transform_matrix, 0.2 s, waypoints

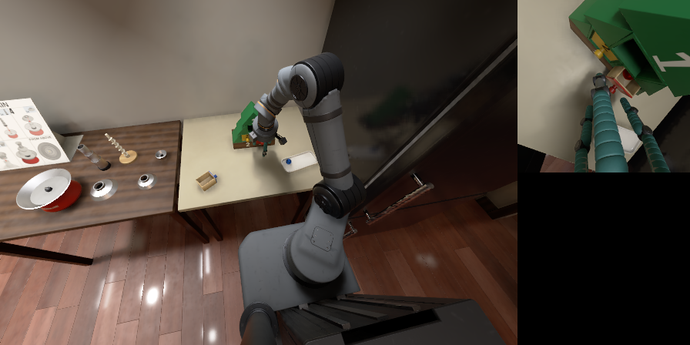R 583 30 873, 28 -1 -96, 96 -5 28, 73. Camera 9 156 1541, 54 -10 -84, -18 -98 0
matrix: 0.050 0.958 0.284 0.583 0.999 -0.048 -0.012 0.030 0.002 0.284 -0.959 0.873; gripper: 0.073

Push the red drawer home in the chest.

matrix: 0.050 0.958 0.282 0.583 0.999 -0.048 -0.012 0.030 0.002 0.282 -0.959 0.872; gripper: 0.033
